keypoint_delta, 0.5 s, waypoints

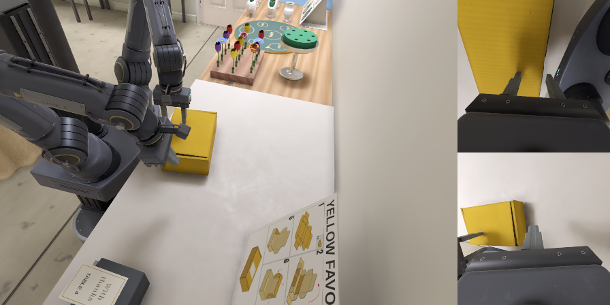R -115 528 457, 28 94 22, -9 25 -96, 0. L -151 589 692, -1 100 0, -100 -1 8, 52. Base. Camera 686, 4 73 68, 100 -6 0

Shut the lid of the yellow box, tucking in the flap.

R500500500 L512514499483493502474506503 B500500500
